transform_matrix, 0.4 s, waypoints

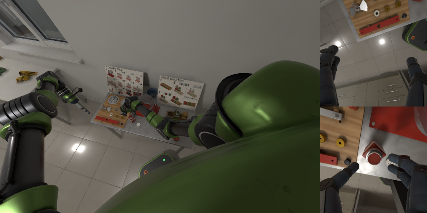R 600 -18 922, 0 0 -100, -44 -90 0, 55, tips 0 -37 145, 12 36 147, -12 35 147. L 718 245 1141, 4 0 -100, -94 -34 -4, 126, tips 0 75 145, 12 -74 147, -12 -74 147. Base. Camera 94 -34 1802, 43 -26 -86, -52 -86 0
right matrix: 0.897 -0.441 -0.004 0.600 -0.441 -0.897 0.000 -0.018 -0.003 0.002 -1.000 0.922; gripper: 0.055; thumb: 0.000 -0.037 0.145; index: 0.012 0.036 0.147; middle: -0.012 0.035 0.147
left matrix: 0.336 -0.941 0.036 0.718 -0.942 -0.336 0.005 0.245 0.007 -0.035 -0.999 1.141; gripper: 0.126; thumb: 0.000 0.075 0.145; index: 0.012 -0.074 0.147; middle: -0.012 -0.074 0.147
base: 0.000 0.000 0.000

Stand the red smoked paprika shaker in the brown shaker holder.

right matrix: 0.897 -0.442 -0.004 0.601 -0.442 -0.897 0.000 -0.019 -0.003 0.002 -1.000 0.890; gripper: 0.039; thumb: 0.000 -0.029 0.145; index: 0.012 0.028 0.147; middle: -0.012 0.026 0.147
left matrix: 0.336 -0.941 0.035 0.718 -0.942 -0.336 0.005 0.245 0.007 -0.035 -0.999 1.141
base: -0.001 0.000 0.000
